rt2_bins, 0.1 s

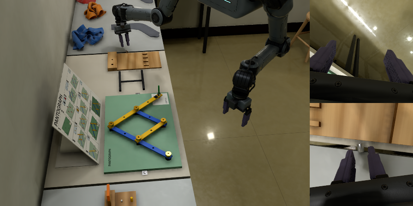R 155 -623 53, 12 36 -93, 95 -32 0, 27. L 242 309 168, 0 0 -100, 0 100 0, 94. Base. Camera 1195 891 1220, -48 -56 -67, -76 65 0

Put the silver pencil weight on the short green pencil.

0 128 128 127 128 128 128 181 128 128 128 128 128 128 0 128 128 128
